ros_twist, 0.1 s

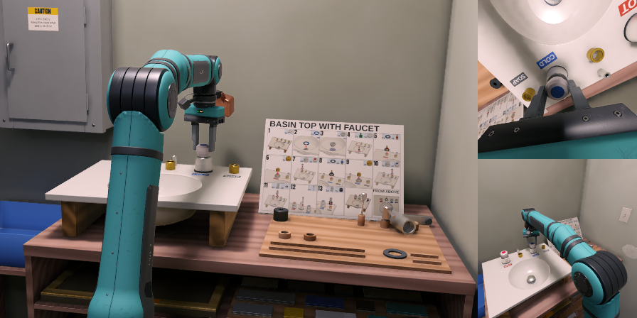R 772 -125 1014, 1 0 -100, 46 89 1, 42. Base. Camera -841 -192 1328, 98 -2 -21, -2 -100 3

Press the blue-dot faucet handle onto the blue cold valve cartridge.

twist: {linear: {x: -0.007, y: 0.003, z: 0.048}, angular: {x: 0.00, y: 0.00, z: 0.00}}
gripper: {position: 0.033}
cmd_vel: {linear: {x: 0.000, y: 0.000}, angular: {z: 0.00}}
